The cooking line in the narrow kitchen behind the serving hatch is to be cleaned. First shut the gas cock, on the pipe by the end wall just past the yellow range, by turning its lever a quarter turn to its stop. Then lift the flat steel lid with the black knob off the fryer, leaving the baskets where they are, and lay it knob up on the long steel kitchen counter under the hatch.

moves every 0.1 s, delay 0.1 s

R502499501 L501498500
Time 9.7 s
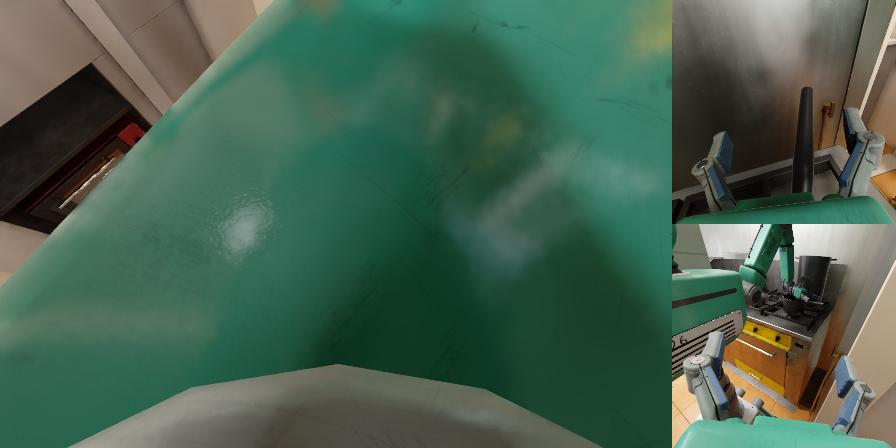C568 R430518287499515401401516503116e500461345 L383543143429517568567489573116e439456134 E435569

E507498
L502498501 E526493
R501498500 E553485
E583477
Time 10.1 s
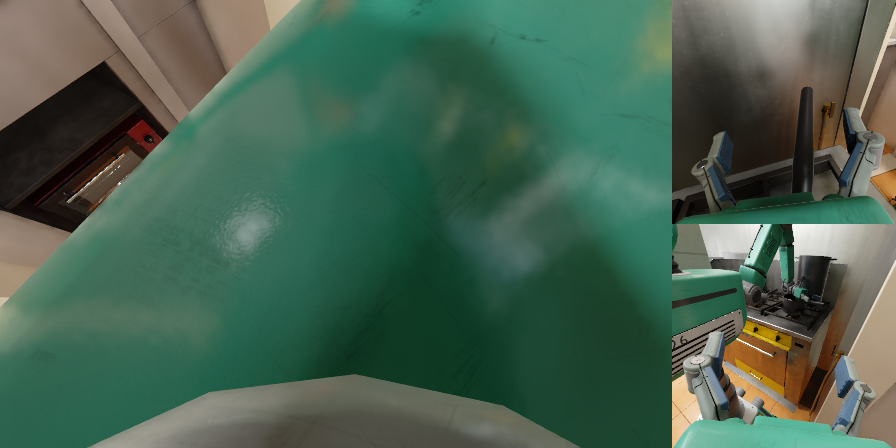C568 R433519291493515401402516509116e506461345 L378544150433517572572489569116e433456137 E438568

E611469
E634462
E651457
E660455
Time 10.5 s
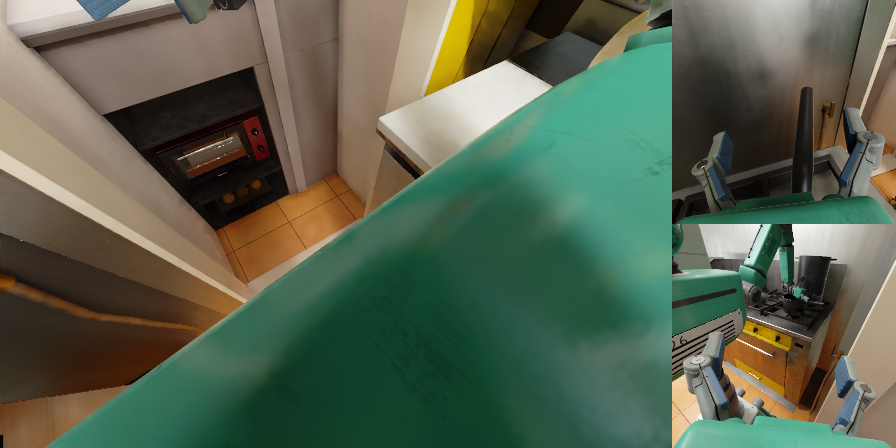C560 R466520314448515416417516554116e556463327 L351545215475517595596489527116e394458178 E466560

E661455
E654457
E640460
E619466
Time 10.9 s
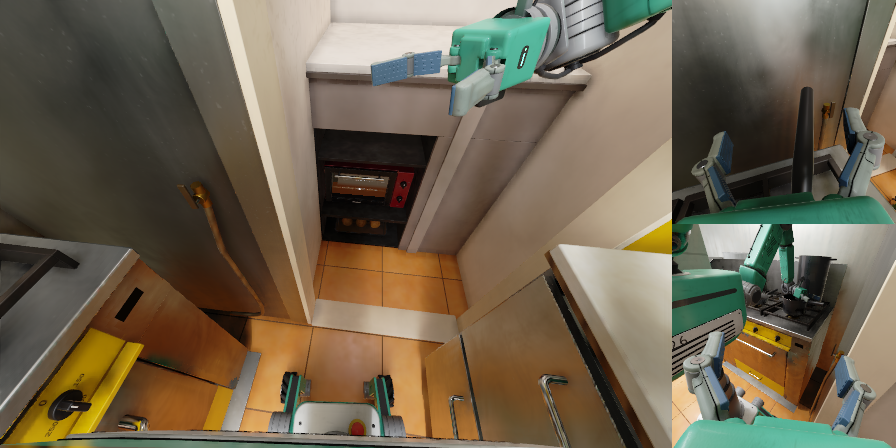C549 R525524314406515469471516594116e602466267 L373549312542517589591489460116e382461256 E506549

E592474
E561483
hold
hold
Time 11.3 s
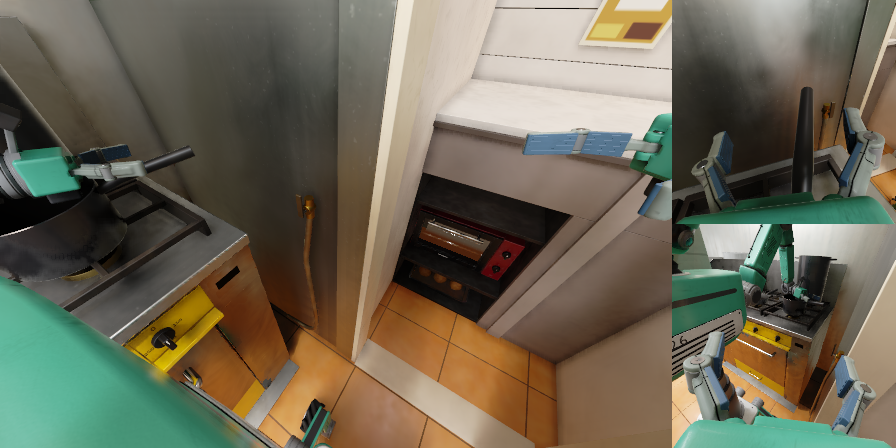C542 R554526297401515507509516598116e607468224 L413551353573517567569489428116e400463298 E529542

hold
hold
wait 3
R500497498 L500497499
R500493498e500494502 L500492499e499495501
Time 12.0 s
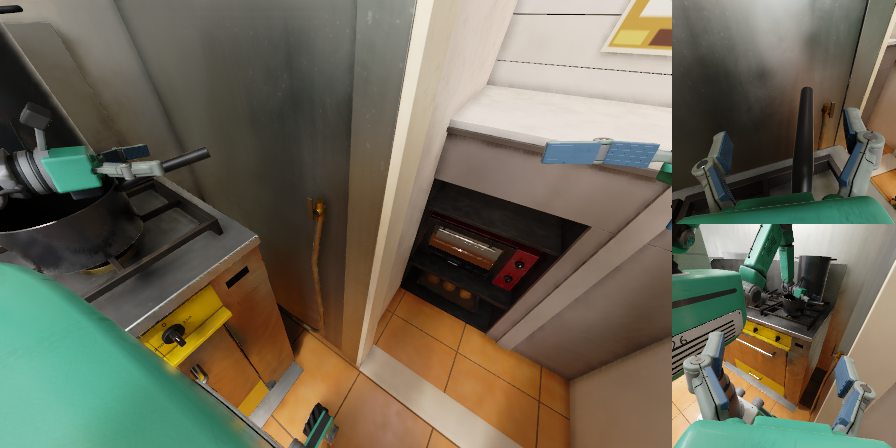C542 R556526295402515510512516598116e607468221 L417551355574517565567489426116e402463300 E530542

R501486498e500487502 L500485498e499487502
R501480498e500482502 L501479498e500482502
R501475498e499479500 L501475499e502478499
R500473499e499479500 L500473499e502478498
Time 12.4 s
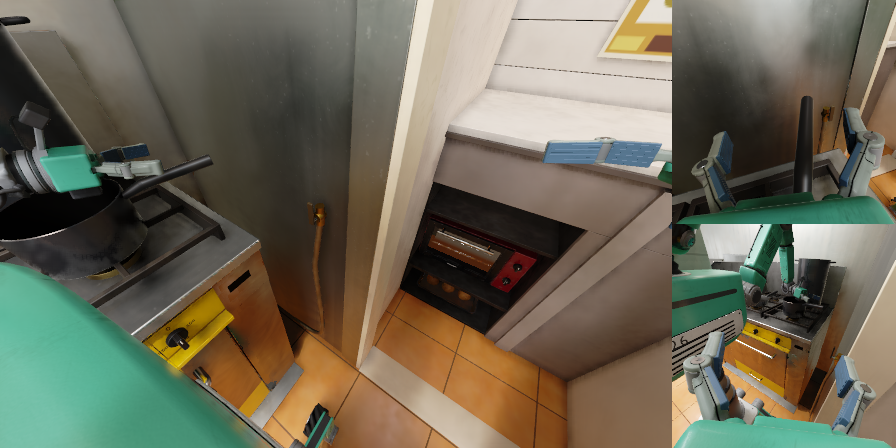C542 R556526295402515510512516598116e607468221 L417551355574517565567489426116e403463300 E530542

R500476499e499480501 L500476498e501479500
R500479498e500481502 L500478498e499481501
R500479498e500481502 L501479499e499481502
R501479498e500481502 L501479499e499481502
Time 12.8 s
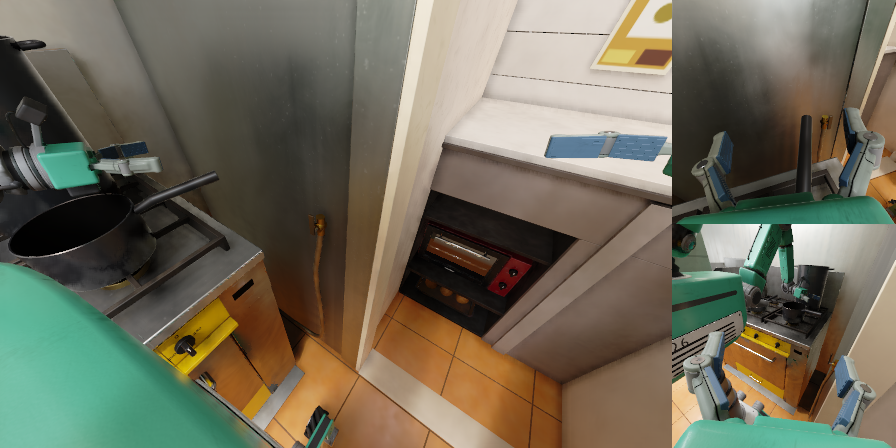C542 R556524295402515510512516598116e607468220 L417549355574517565567489426116e403462299 E530542

R501479498e500481503 L500478498e499481502
R500479499e500481503 L500477498e499480501
R500479499e500480503 L500478498e499480501
R500477498e499480502 L501477499e500480501
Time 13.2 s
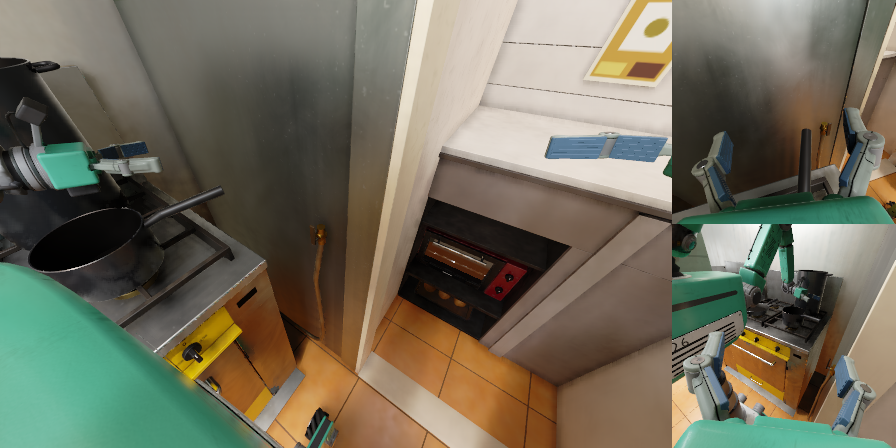C542 R556524295402515510512516598116e607468220 L417549355574517565567489426116e403462299 E530542

R501478498e500480501 L500478499e500481501
R501481498e500482503 L500480498e498482503
R501486498e501484505 L500486498e495486506
Re501491505 L501492499e496493505
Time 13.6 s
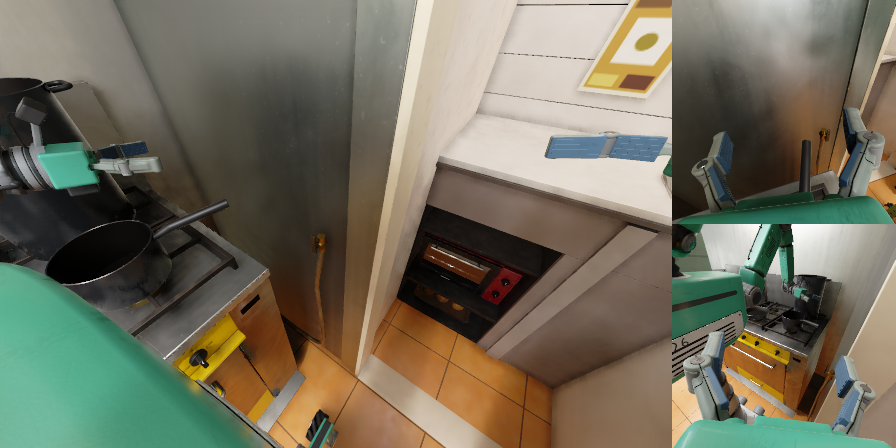C542 R556525295402515510512516598116e607468220 L417549355574517565567489426116e403462300 E530542

R500498499
hold
hold
hold
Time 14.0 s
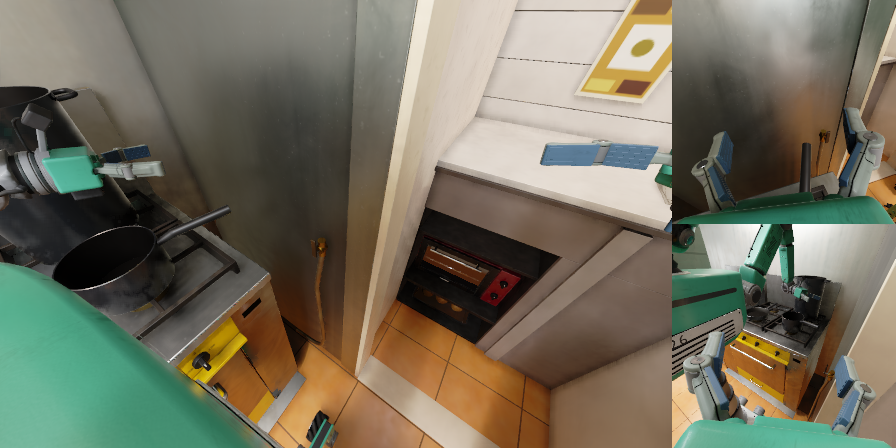C542 R556526295402515510512516598116e607468221 L417551355574517565567489426116e402463300 E530542

L500498498
B495501499
B483504496
B470507492
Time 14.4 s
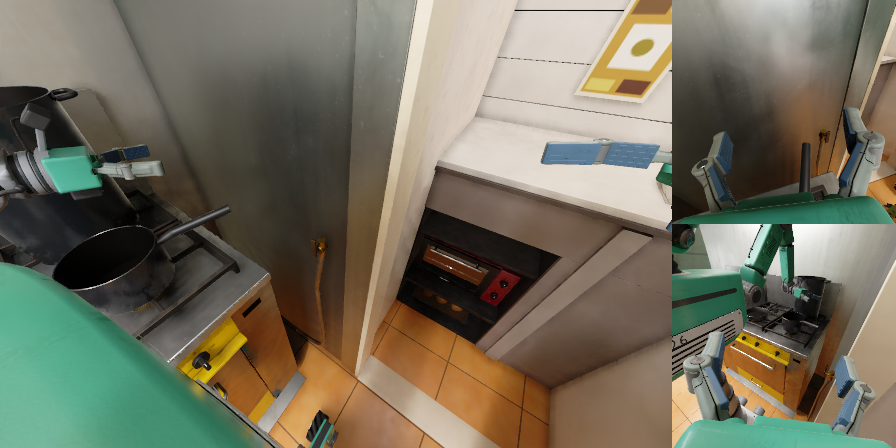C542 R556526295402515510512517598116e607468220 L417551355574517565567489426116e402463300 E530542

B459509489
B450511488
B443512486
B441513485
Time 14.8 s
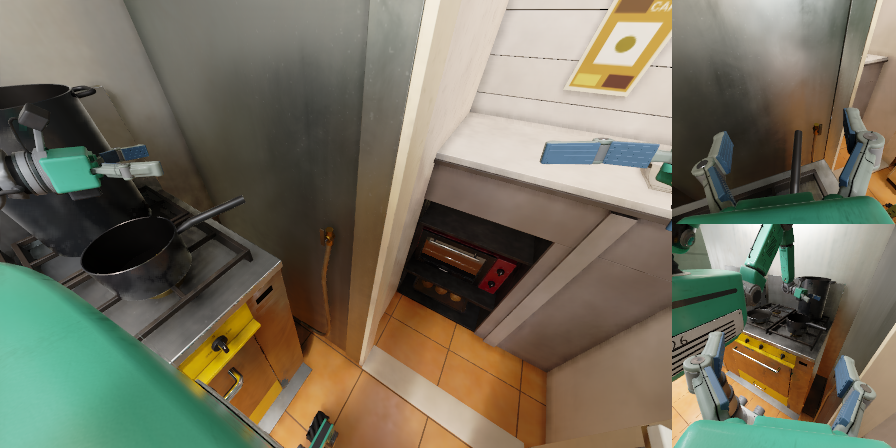C542 R556526295402515510512516598116e606468221 L416551355574517565567489426116e401463300 E530542

B443513486
B448511488
B457509489
B467507492
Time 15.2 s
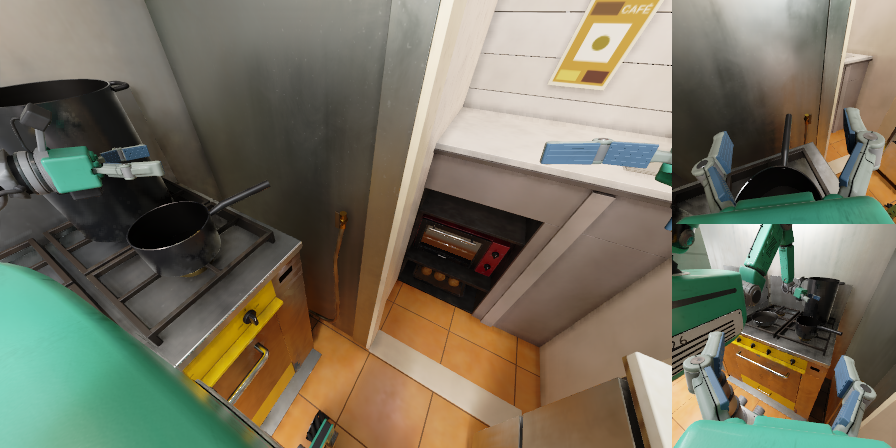C542 R556526296402515510512516598116e608468221 L417551355574516565567489426116e402463301 E530542

B480504495
hold
hold
hold
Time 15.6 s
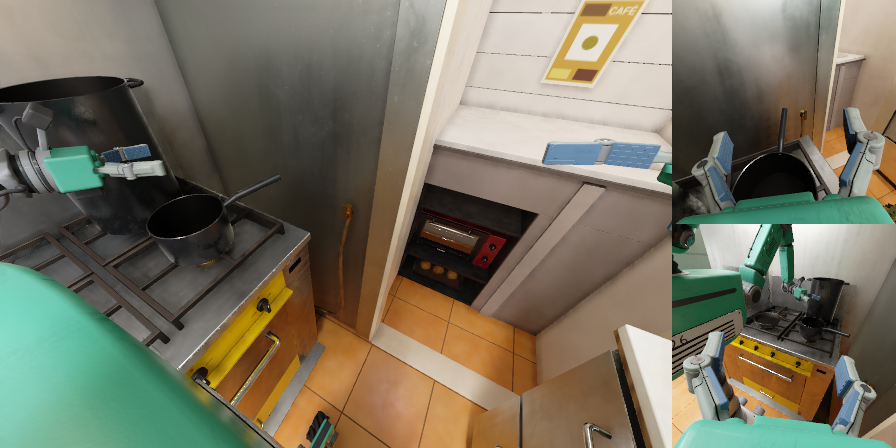C542 R557526296402515510512516598116e609468221 L417551356574516565567489426116e404463301 E530542

hold
hold
hold
hold
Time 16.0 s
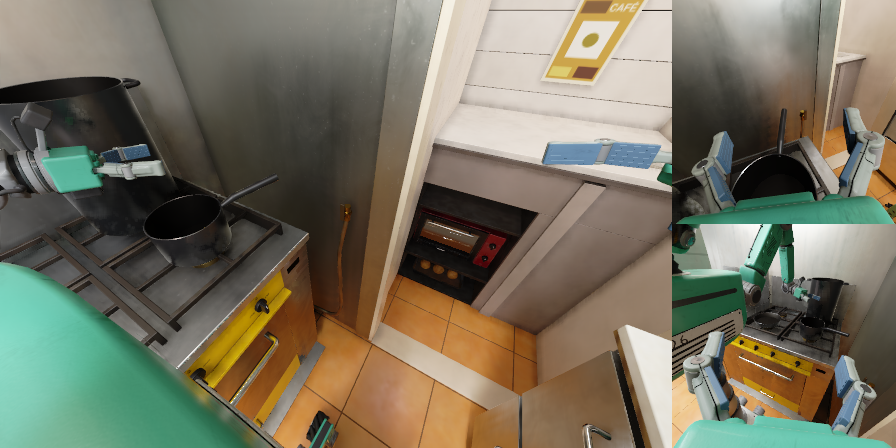C542 R556526295402515510512516598116e607468221 L417551355574517565567489426116e402463301 E530542

hold
hold
hold
L503501505498499500494e511501512
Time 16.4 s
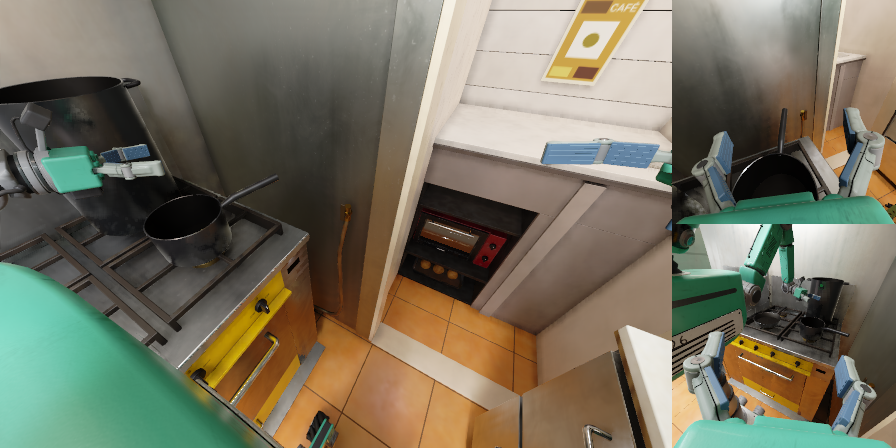C542 R556526295402515510512516598116e607468221 L417551355574517565567489426116e402463300 E530542

L507504513494498500491e525503524
L512507521491496500500e538504531
L516509527489495501500e549507535
L519509530488495502496e558510534
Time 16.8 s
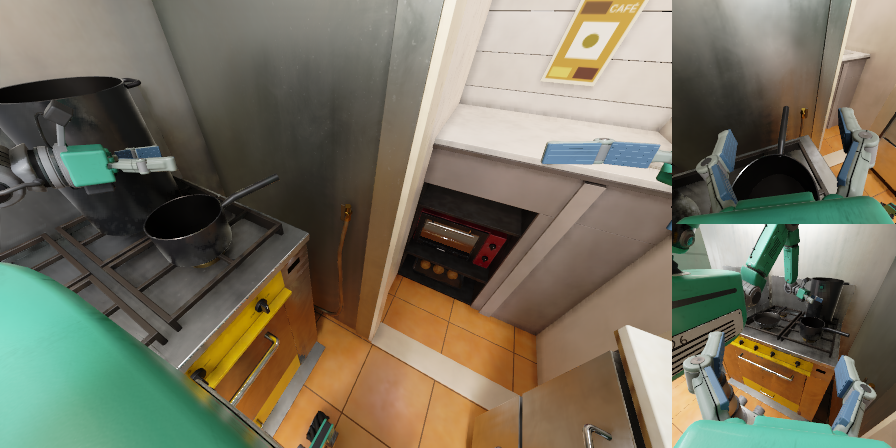C542 R556526295402515510512516598116e607468221 L419553361572522565569483430107e412464309 E530542

L522509530488495504492e556509524
L525509529489496505500e548506512
L526507528490496506497e543504505
L527505526491496508500e544504501
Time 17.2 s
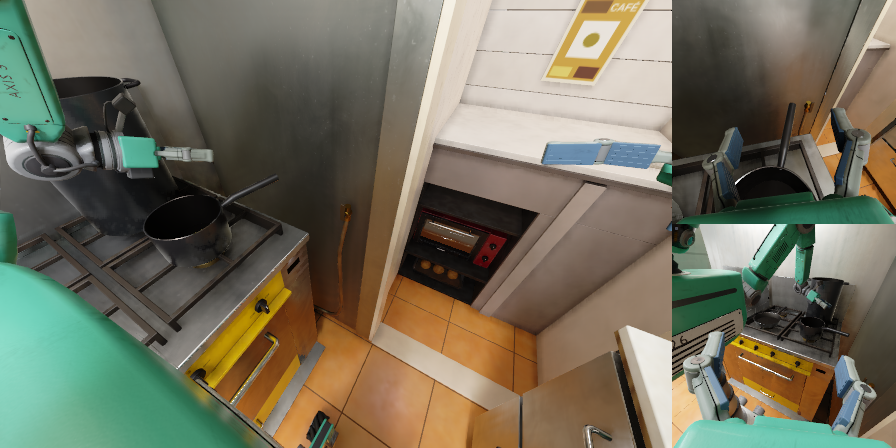C542 R556526295402515510512516598116e607468220 L429558375567538564574475438099e435467318 E530542

L529504525491497509496e546505498
L532504523492498510500e547507496
L534503522493499512496e548508493
L537502520495500513500e550510490
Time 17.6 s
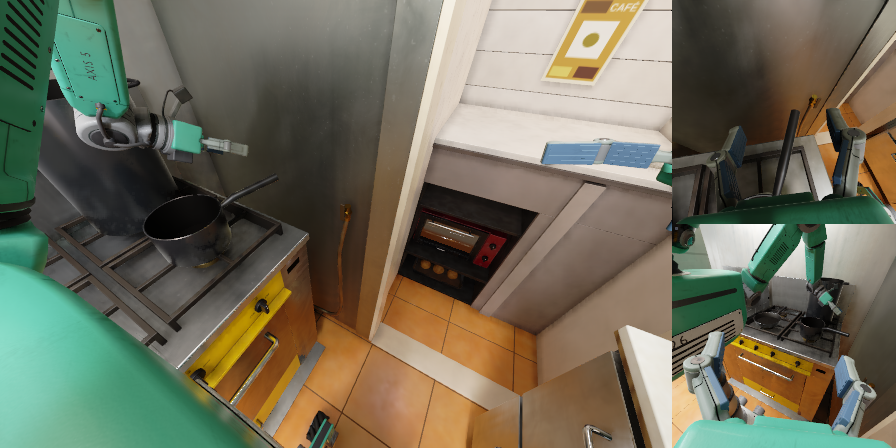C542 R556526295402515510512516598116e607468220 L442562387558554560580477444092e455469318 E530542

L539501518496500514497e550513487
L540501515496501515500e546512484
L540500512497501515496e531505482
L538500509499501514500e517498483
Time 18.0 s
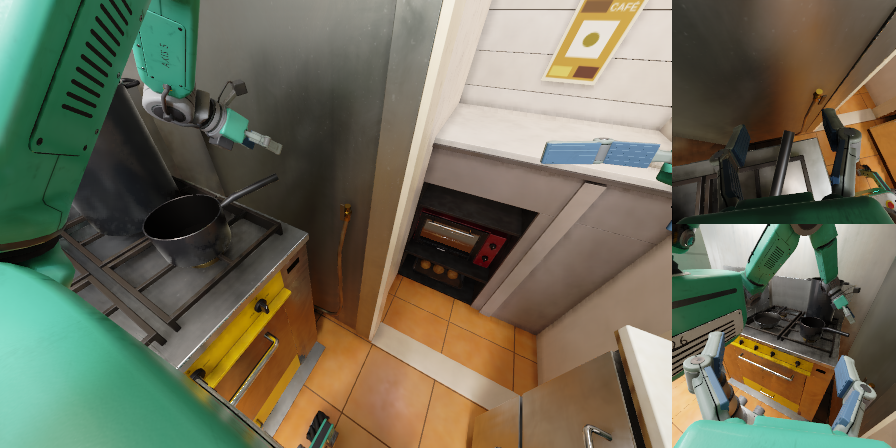C542 R556526295402515510512516598116e607468220 L459563395546570555583490445085e475474312 E530542

L535499507500502514496e511497485
L533500505501502513500e509498488
L532501503501502512497e509500491
L531501502502502511500e509501492
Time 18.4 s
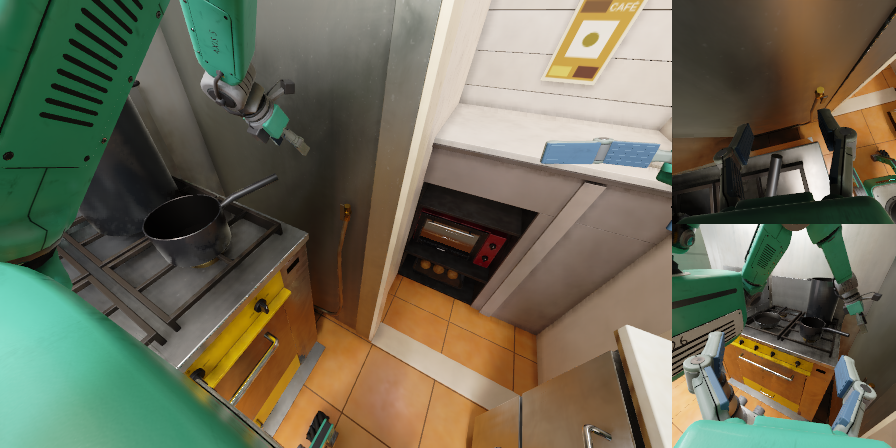C542 R556526295402515510512516598116e606468220 L475565399531579554582507443077e481472304 E530542

L528502501502502510500e507502495
L516501499501501506500e492496502
L504499499e475489508
L498498499500500500500e468487512
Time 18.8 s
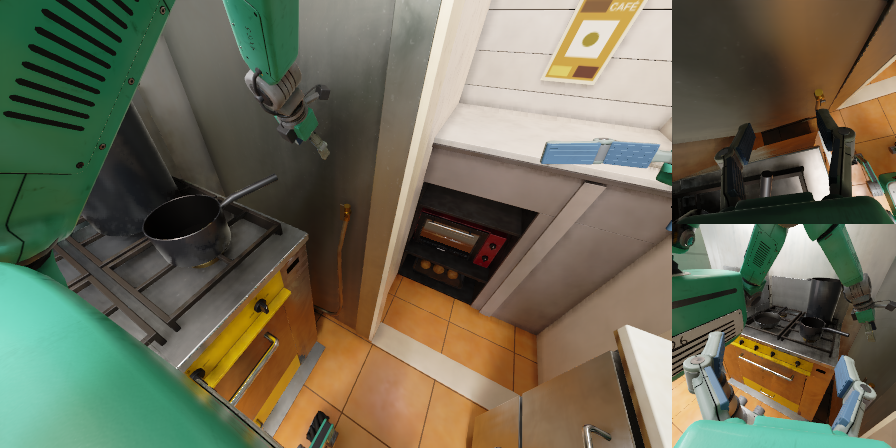C542 R556526295402515510512516598116e606468220 L486566400521581555578520441074e481471302 E530542

Le471490512
Le475494511
Le479497509
L504500498501501501497
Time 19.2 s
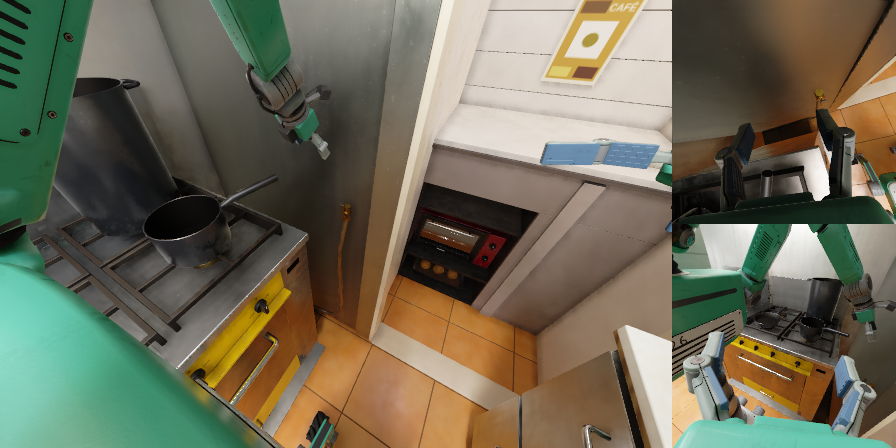C542 R556526295402515510512516598116e606468220 L486566400521581555578520441074e468466306 E530542

L515503497502501504500e519508499
L525507496503501507493e537514494
L529511494503501507500
L526514492503501505500
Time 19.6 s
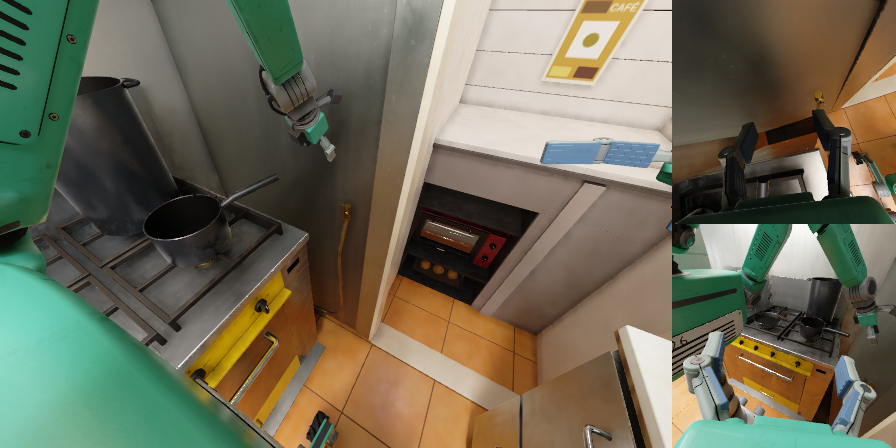C542 R556526295402515510512516598116e607468220 L492568399517581557576526441067e473468305 E530542

L519515492504500502500
L512514492503499499500
L506513494502499498500
L503511496501499497500
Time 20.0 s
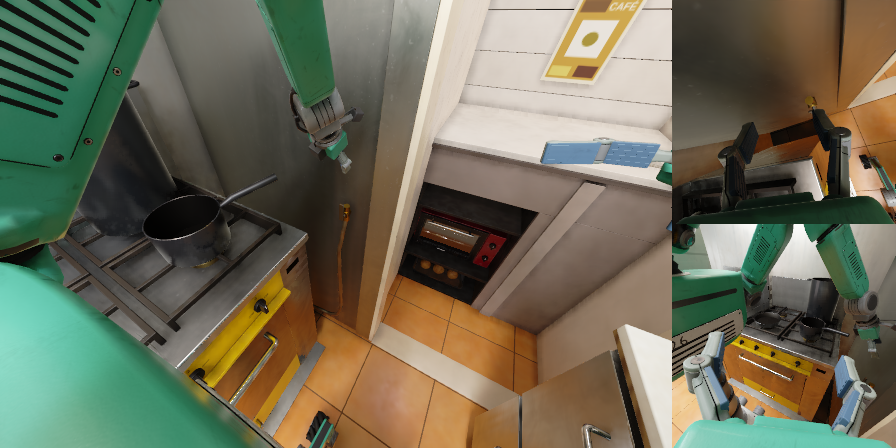C542 R556526295402515510512516598116e606468221 L501574396514579560575532442067e478471305 E530542

L501509496501499497500
L500509496500500496500
L499510496500500496500
L499510496500499496500
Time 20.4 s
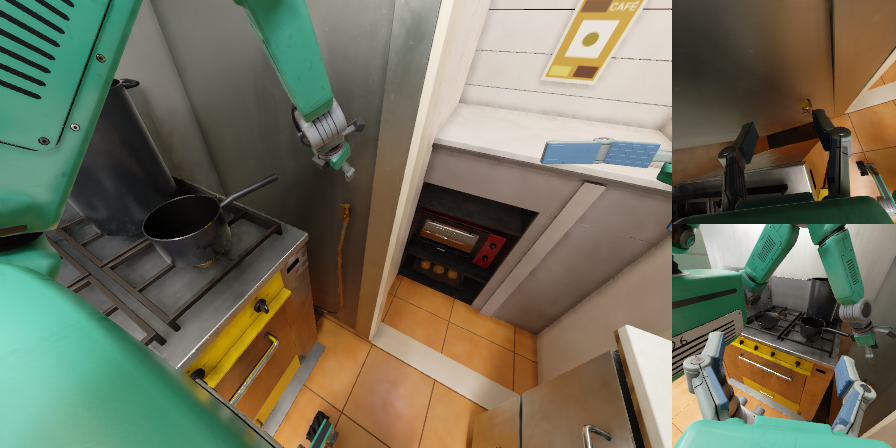C542 R556526295402515510512516598116e606468220 L503579395516577562577529443067e470472313 E530542

L499510495500499495500
L498511495500499494500
L496512496500499493500
L496511496500498493500
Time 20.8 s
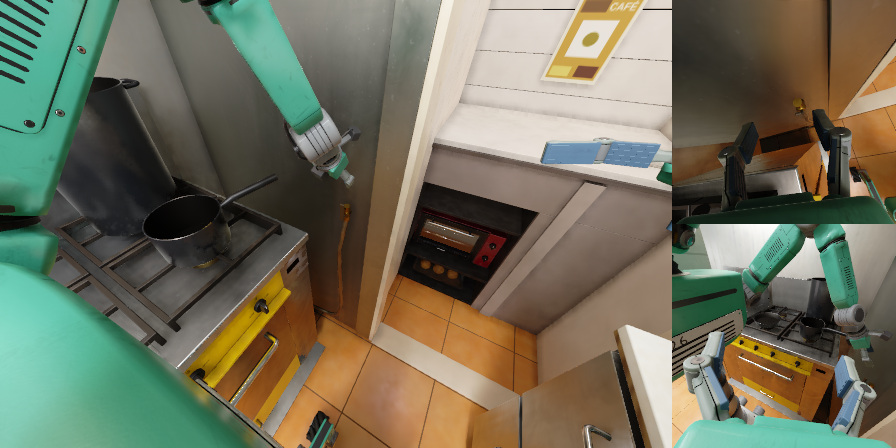C542 R556526295402515510512516598116e606468220 L503585393521576562580523445067e458474322 E530542

L496512495500498493500
L495513495499499492500
L494514496499499491500
L493514496499498491500
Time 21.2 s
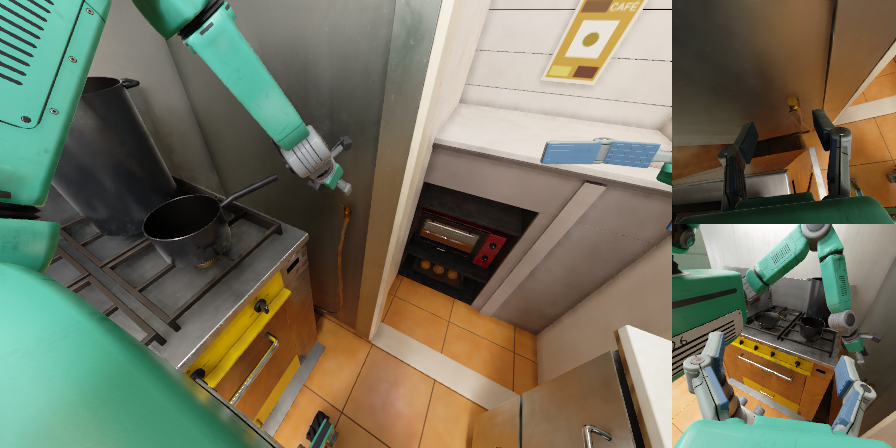C542 R556526295402515510512516598116e606468220 L501591392527574562584514447067e443481332 E530542

L493512496499498492500
L495509496499499493500
L497506496499499495500
L498502498
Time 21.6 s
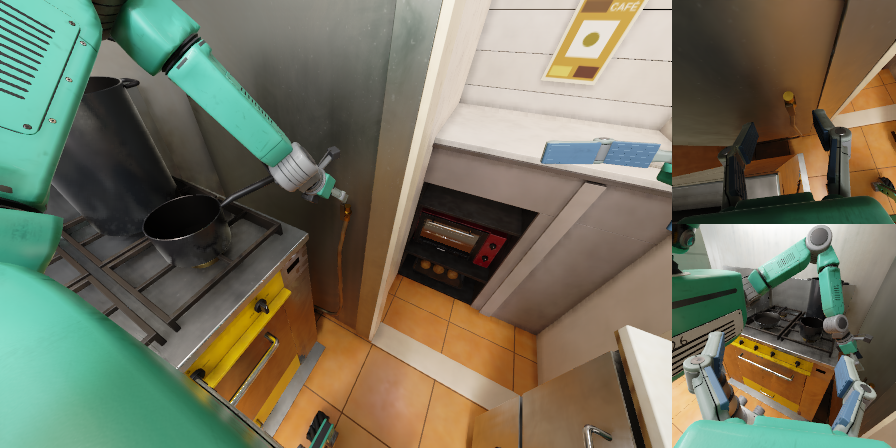C542 R556526295402515510512516598116e606468220 L498597390534571561586502449067e430491339 E530542

L499500498500500499500
hold
hold
hold
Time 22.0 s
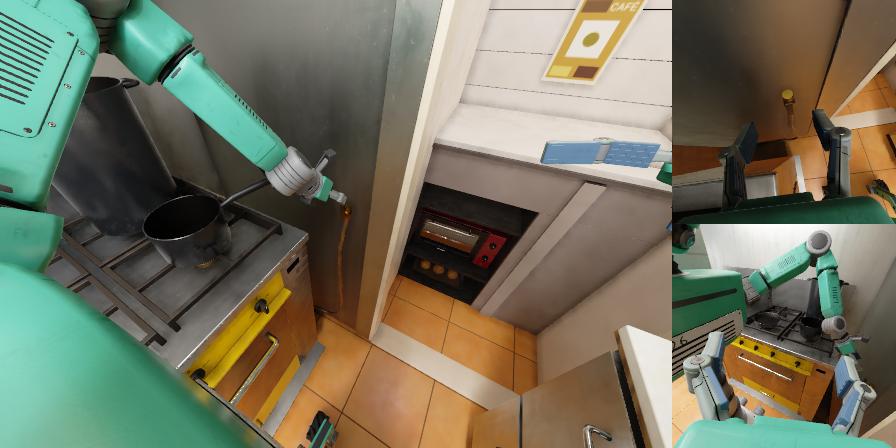C542 R556526295402515510512516598116e606468220 L498598390536571561586500449067e427493341 E530542

hold
hold
L501496498
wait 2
L501500499500500500494
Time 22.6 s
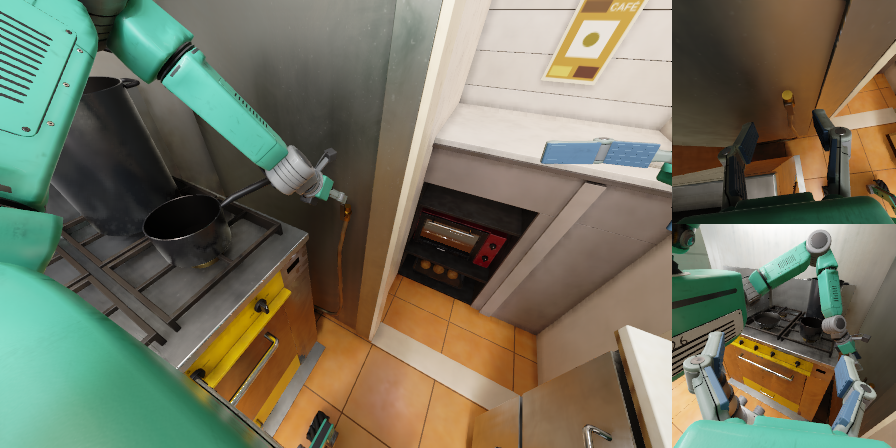C542 R556526295402515510512516598116e606468220 L498597390536571561586500449067e428493340 E530542

L504508503
L507517507500500500486
L510524511
L511526513500500500496
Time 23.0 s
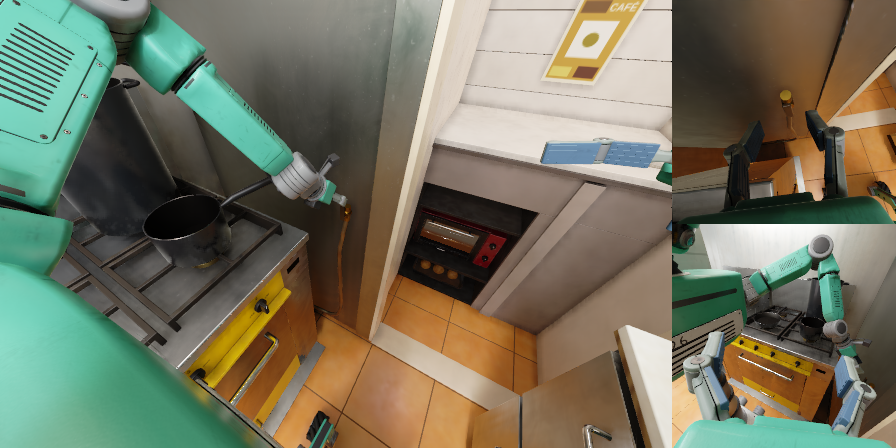C542 R556526295402515510512516598116e607468220 L500603393536571561586500449053e430497343 E530542

L511525513
L510522512e516524510
L509517511e515519507
L507514510501501500500e513518506
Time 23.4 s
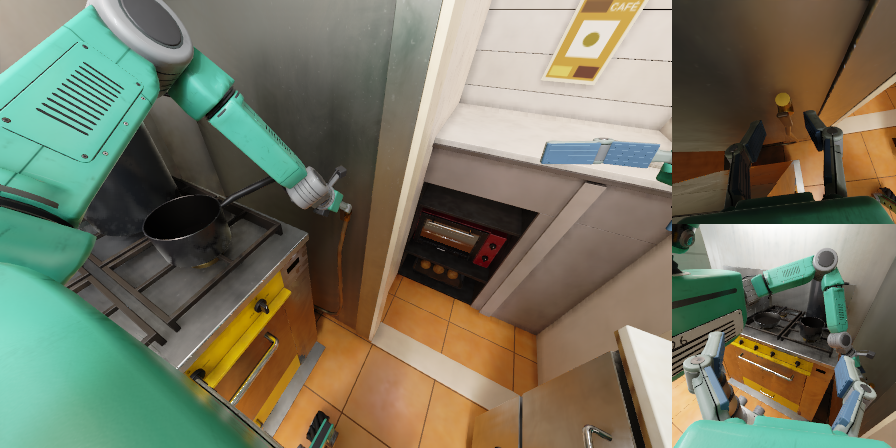C542 R556526295402515510512516598116e606468220 L505615399536571561586500449049e436507347 E530542

L506512509
L506509508
L503504504
L501500500
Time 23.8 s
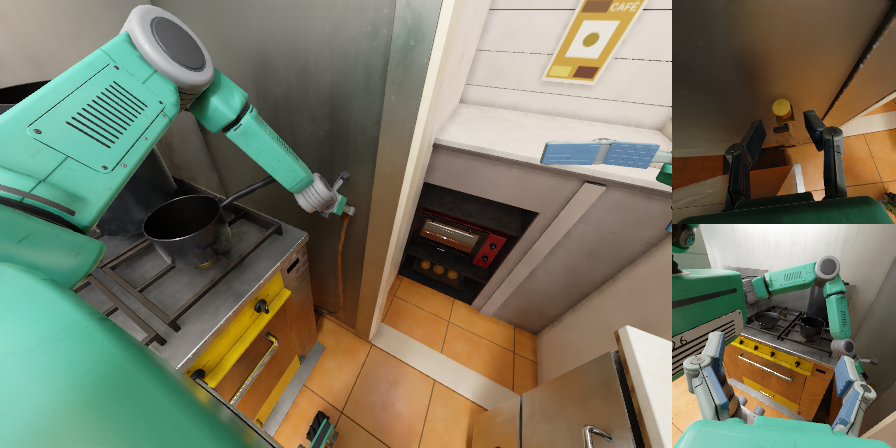C542 R556526295402515510512516598116e606468220 L508620403536571561586500449049e440514349 E530542

hold
L500498499500500500460
L500498499500500500460
L500498499500500500460
hold
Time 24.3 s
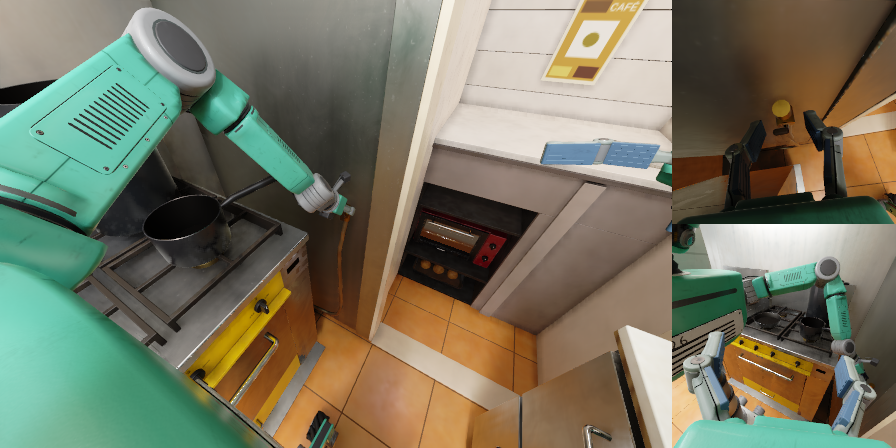C542 R556526295402515510512516598116e606468220 L508620403536571561586500449049e440514350 E530542

L499498498
L499498498500500500473
L500498498
hold
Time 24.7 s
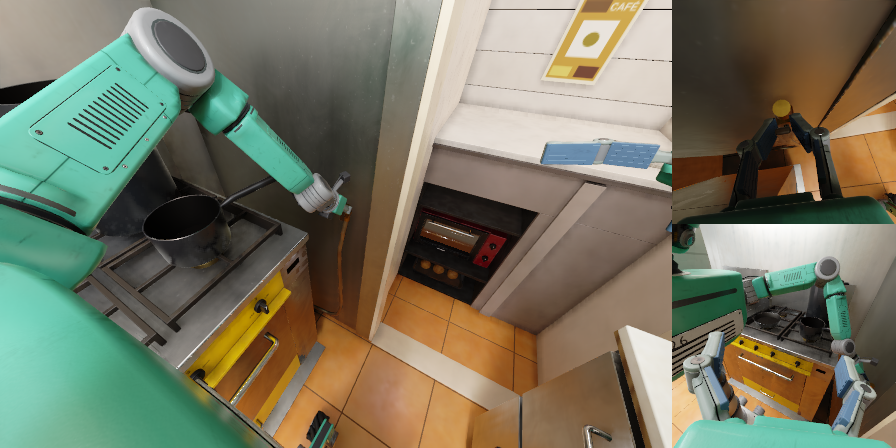C542 R556526295402515510512516598116e606468220 L508620403536571561586500449017e440514349 E530542

hold
hold
hold
hold
L501498498502499503500
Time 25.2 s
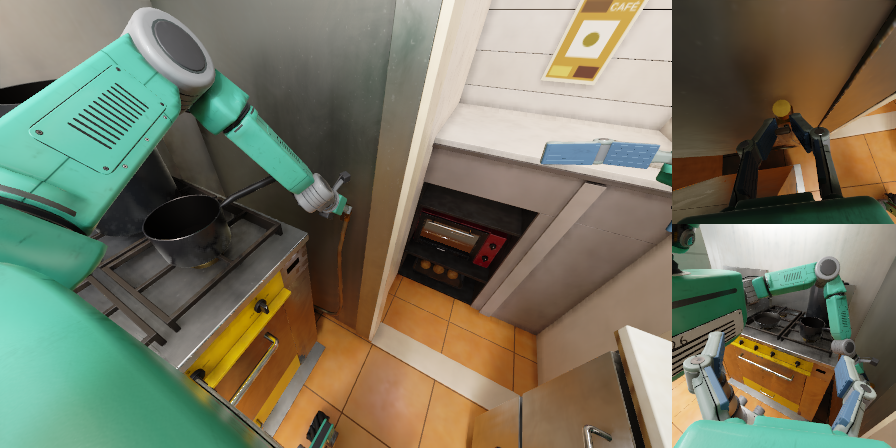C542 R556526295402515510512516598116e606468220 L508620403536571561586500449017e440514350 E530542

L502497497504499507500
L504498496507499512500
L505498495509500516500
L506499495510500517500
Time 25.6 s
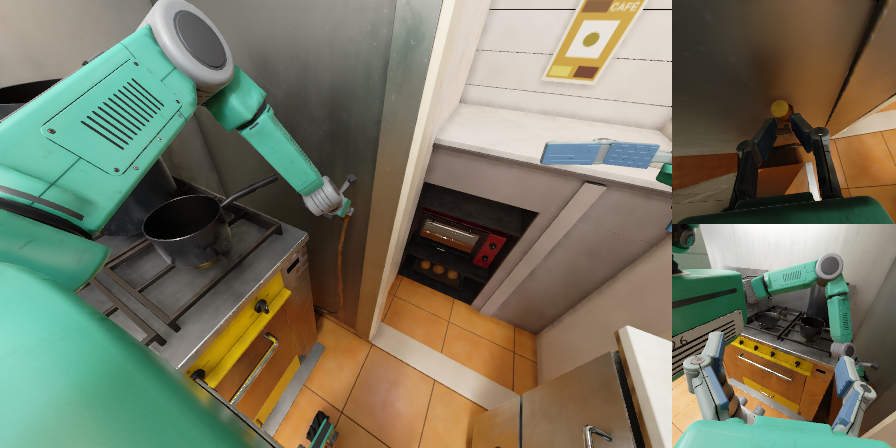C542 R556526295402515510512516598116e607468220 L509620402527570566585515450017e449512348 E530542

L506499495510500516500
L506500495509500516500e548503484
L505500495509500516500e546506483
L505501495509500516500
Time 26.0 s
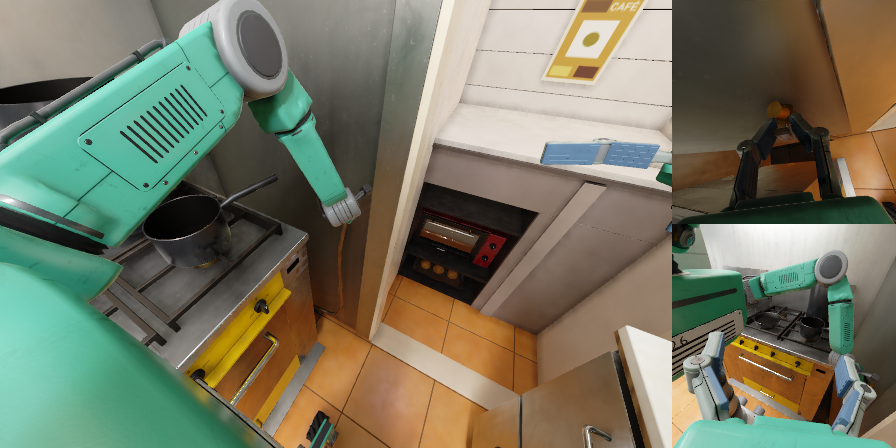C542 R555526295402515510512516598116e606468220 L511621401510564576578542454017e469510342 E530542

L505501495510500516500
L505502496510501516500
L505502496509501516500
L504503496509500516500
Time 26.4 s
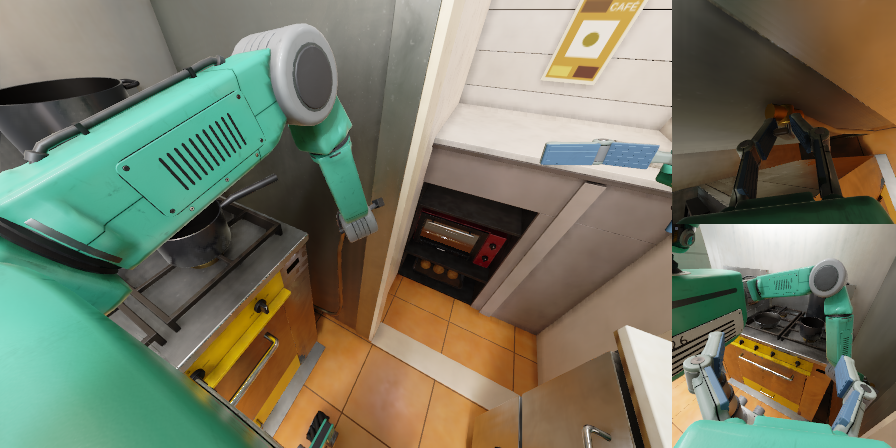C542 R555526295402515510512516598116e606468220 L513623400495553585565566462017e485515335 E530542

L504503496509501516500
L504503496509501516500
L504504497509501516500e510529497
L503504497509501516500e501531504
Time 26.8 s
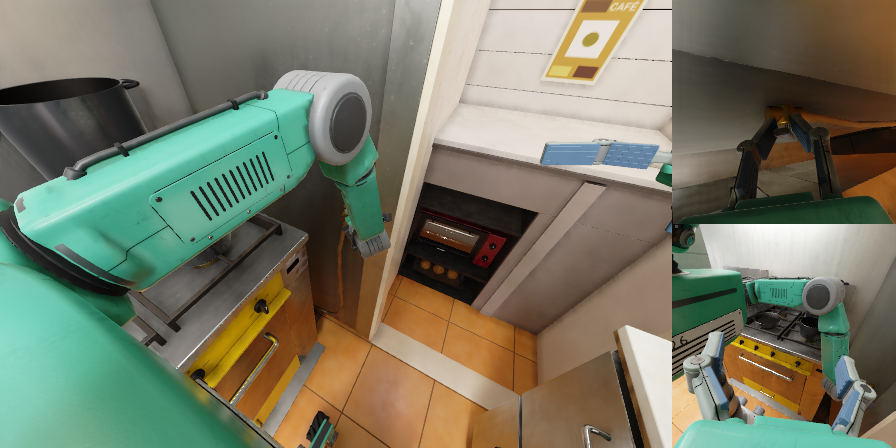C542 R555526295402515510512516598116e606468220 L514625399484538591546584473017e495524329 E530542

L503504497509501516500e502532502
L502505497509501516500e506534498
L502505498509501517500e503535498
L502505498509500516500e503535496
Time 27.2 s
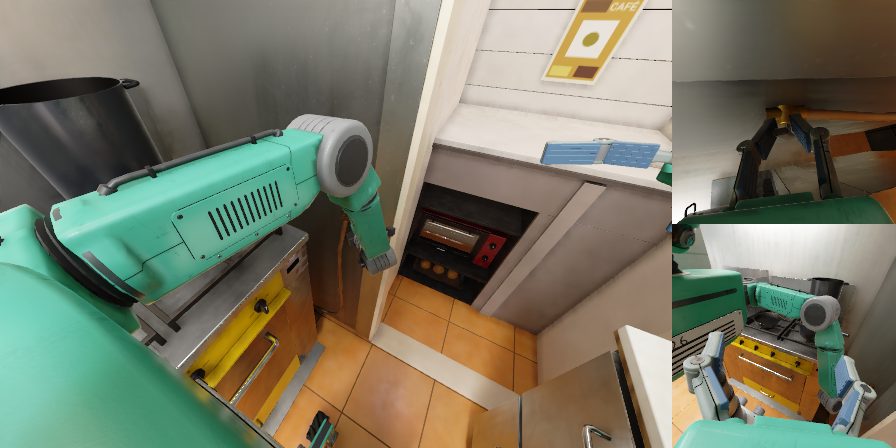C542 R555526295402515510512516598116e606468220 L515627399477519595524596486017e497537329 E530542

L501505498509500516500e501536496
L501505498509500516500e497535497
L500505499508501516500
L500504499507501513500
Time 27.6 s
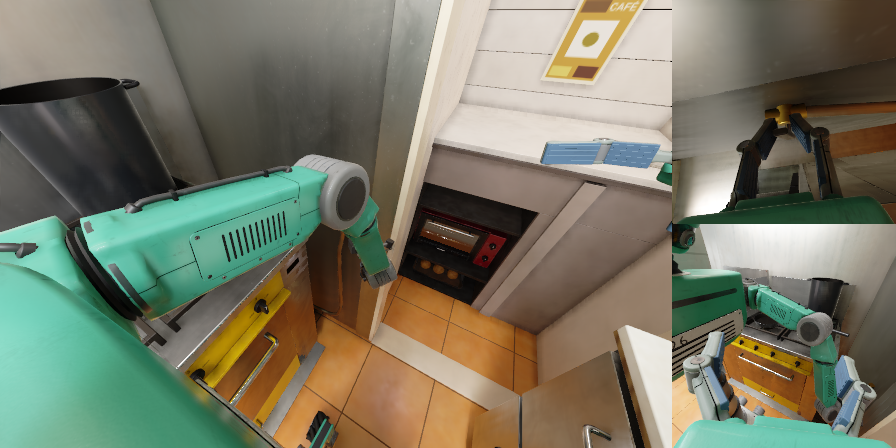C542 R556526295402515510512516598116e606468220 L516629398474499597500600501017e497551327 E530542

L500503499506500511500
L500502499
hold
hold
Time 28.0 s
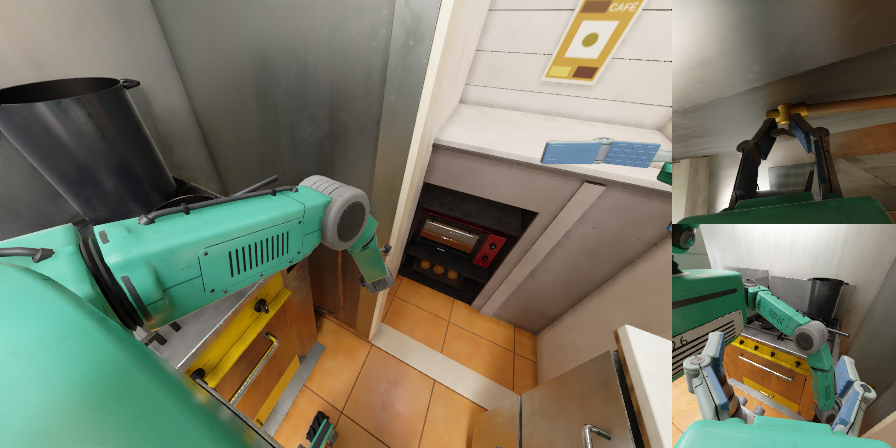C542 R556526295402515510512516598116e606468221 L516630399475490596488599508017e498560325 E530542

L500501499500501501525
hold
hold
hold
L499500499500500501500
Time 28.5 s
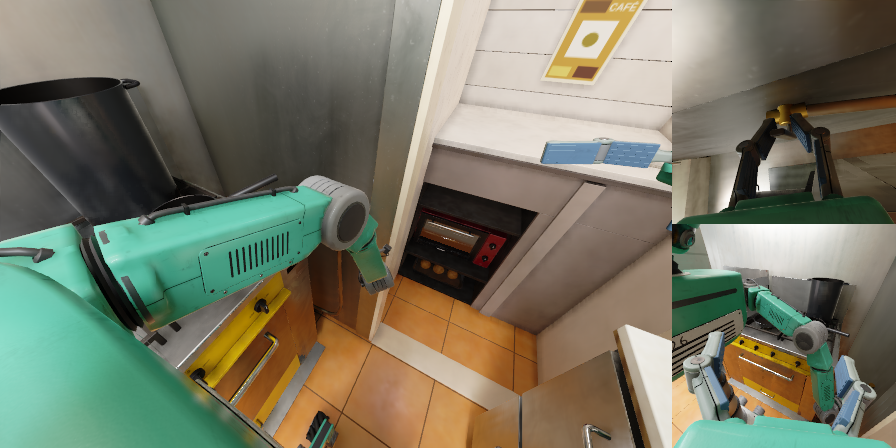C542 R556526295402515510512516598116e606468221 L516631399475490596488599508026e498560325 E530542

L498498499
L500498494499500499505
L502499484498499496500
L505498472497499491507e504490500
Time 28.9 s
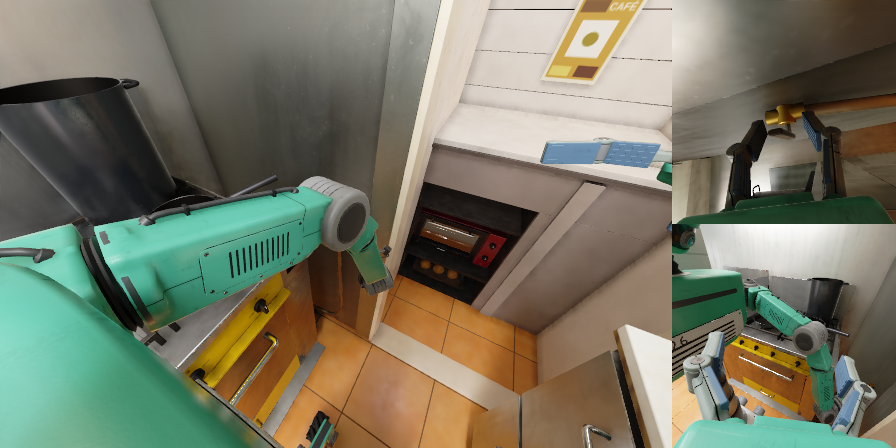C542 R555526295402515510512516598116e606468220 L516631398476490596488599507047e498560325 E530542

L506493465495498487500
L503486468494498485500
L499477476494498484500
L494472483493497484500
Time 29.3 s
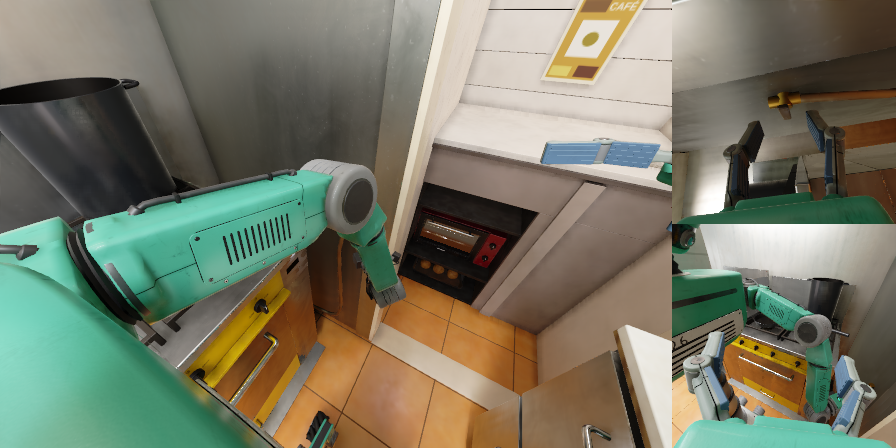C542 R555526295402515510512516598116e606468220 L518628383473504596508600498054e499545326 E530542

L493469487493497484500
L493468489493497483503
L493468490493497483500
L493470490493497484500
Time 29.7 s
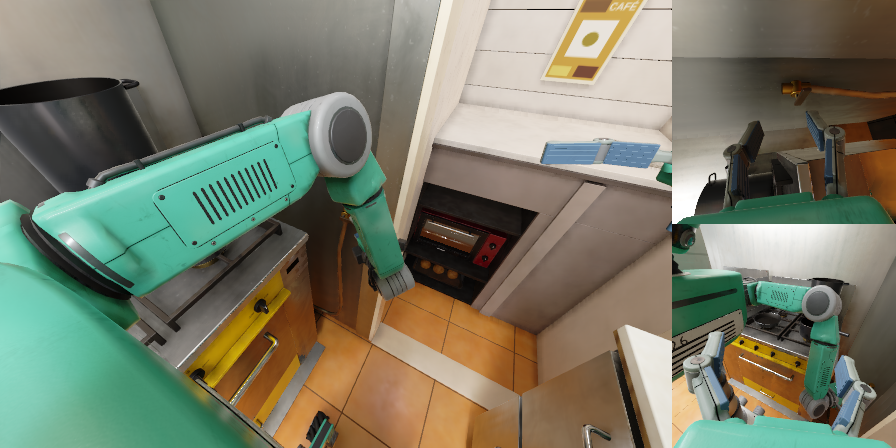C542 R555526295402515510512516598116e606468220 L516616378472519594529595489054e495529330 E530542

L493470490493497484500
L493470490493497483500
L493470490493498483500
L493470490494498484500
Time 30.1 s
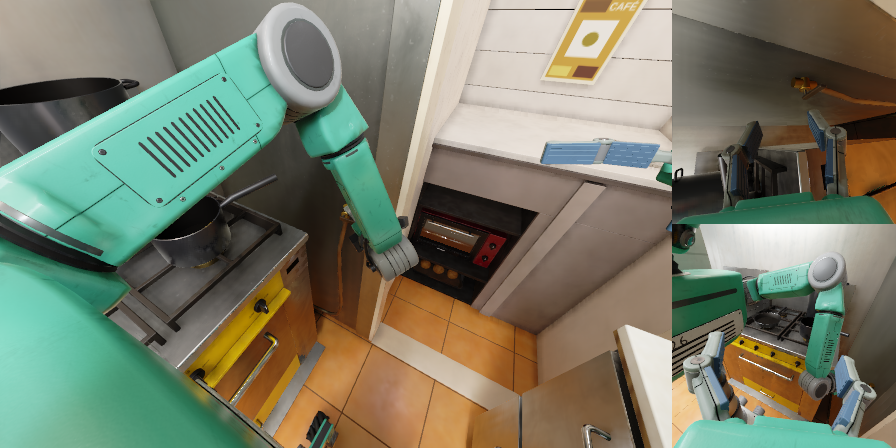C542 R555526295402515510512516598116e606468220 L514604373476536590552583481057e484511334 E530542

L494471490493497484500
L494471490493497484500
L494471490493498484500
L494470489493498484500
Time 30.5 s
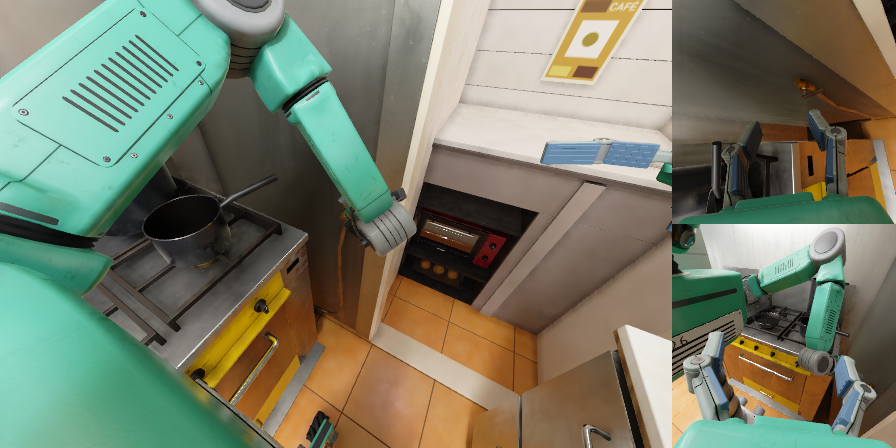C542 R556526295402515510512516598116e606468220 L512591369484550585571566475057e469498336 E530542

L494470489493497484500
L494470489493497484500
L494470489493498484500
L494470489493498484500
